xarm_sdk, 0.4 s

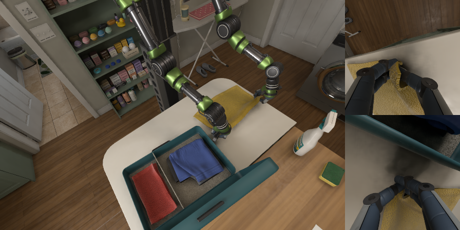R 597 -132 27, -20 1 -98, -92 -35 19, 0, tips 0 -2 143, 12 -6 144, -12 3 147. L 592 251 28, -30 5 -95, 87 -39 -30, 0, tips 0 -9 138, 12 -16 148, -12 -19 147. Base. Camera 872 -524 895, -53 27 -81, 60 79 -13
right.set_servo_cartesian([597.2, -131.6, 27.5, 169.0, 4.3, -70.2])
right.set_gripper_position(0)
right.move_thumb(0.0, -1.8, 143.5)
right.move_index(11.5, -6.5, 143.5)
right.move_middle(-11.5, 3.3, 147.3)
left.set_servo_cartesian([591.8, 251.0, 27.7, -162.7, 4.4, 67.2])
left.set_gripper_position(0)
left.move_thumb(0.0, -8.8, 138.1)
left.move_index(11.5, -16.4, 147.6)
left.move_middle(-11.5, -18.5, 146.9)
base.move(0.0, 0.0, 0.0)

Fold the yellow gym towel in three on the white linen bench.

right.set_servo_cartesian([597.8, -131.6, 27.3, 169.0, 4.3, -70.2])
right.set_gripper_position(10)
right.move_thumb(0.0, -17.8, 143.9)
right.move_index(11.5, 15.3, 145.5)
right.move_middle(-11.5, 16.8, 145.3)
left.set_servo_cartesian([592.4, 251.1, 27.6, -162.7, 4.4, 67.2])
left.set_gripper_position(321)
left.move_thumb(0.0, 42.1, 144.5)
left.move_index(11.5, -29.1, 145.5)
left.move_middle(-11.5, -27.1, 146.2)
